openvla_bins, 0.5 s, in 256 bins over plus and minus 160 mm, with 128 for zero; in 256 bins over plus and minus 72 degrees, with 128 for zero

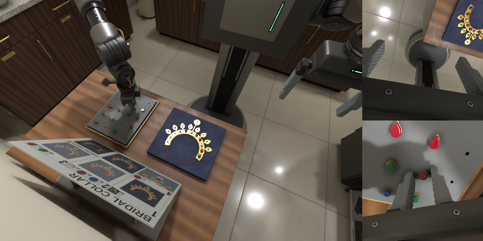R -214 -68 791, -3 51 86, -7 -86 51, 26. L 285 -42 382, -3 52 86, -93 -33 17, 110. Base. Camera 679, 3 -52 -85

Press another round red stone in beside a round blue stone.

128 127 127 128 128 128 0 128 128 128 128 128 128 255 128 128 128
